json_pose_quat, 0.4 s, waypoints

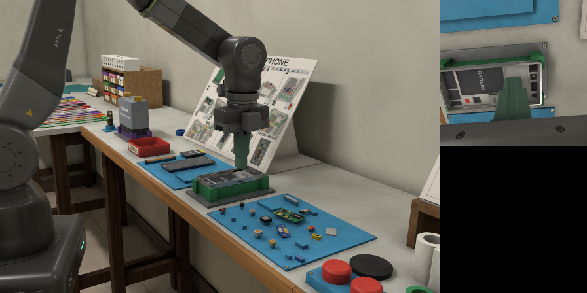R 510 76 57, 0 0 -100, 92 39 0, 0. Camera 340 -779 333, 14 95 -27, 99 -14 0
{"arm": {"position": [0.510, 0.076, 0.057], "rotation": [0.000, -0.552, -0.834, 0.001], "gripper": 0.000}}

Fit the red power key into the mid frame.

{"arm": {"position": [0.455, -0.031, 0.055], "rotation": [0.000, -0.551, -0.834, 0.001], "gripper": 0.020}}
